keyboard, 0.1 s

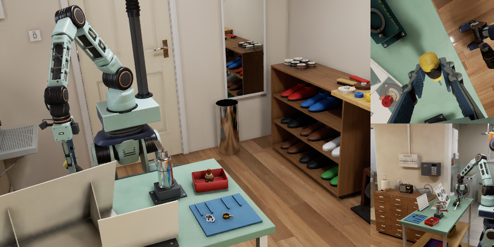R -490 695 1395, 2 100 1, -7 -1 100, 32. Base. Camera 838, -3 37 93, 100 8 0

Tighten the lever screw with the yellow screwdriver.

> d5 r10 j6 x14
